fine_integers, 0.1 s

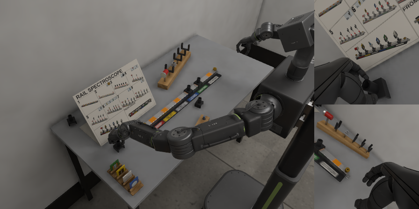R 438 -390 212, 0 0 -100, 100 0 0, 37, tips 13 15 105, 20 64 105, 6 64 105, -8 34 56, -18 33 50. L 589 504 50, 0 0 -100, -97 -26 0, 21, tips 12 -16 104, 13 -63 106, 5 -37 62, -9 -34 56, -18 -33 50. Base. Camera -100 952 1113, 48 -52 -71, -73 -68 -1
43843,-39023,21184,22213,22202,-5,3656,1271,1472,10483,2015,6369,10499,556,6408,10547,-837,3395,5555,-1776,3271,5006,58883,50432,4956,24919,-19124,-45,2079,1229,-1626,10417,1278,-6272,10567,549,-3658,6211,-859,-3396,5580,-1835,-3288,5006,0,0,0

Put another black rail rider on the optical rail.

43825,-39013,21222,22208,22199,-4,3665,1285,1468,10487,2014,6375,10499,558,6405,10550,-852,3416,5532,-1753,3264,5010,58862,50463,4467,24939,-19125,-44,2058,1233,-1635,10418,1278,-6269,10565,549,-3685,6180,-860,-3395,5585,-1816,-3298,5008,2,0,0
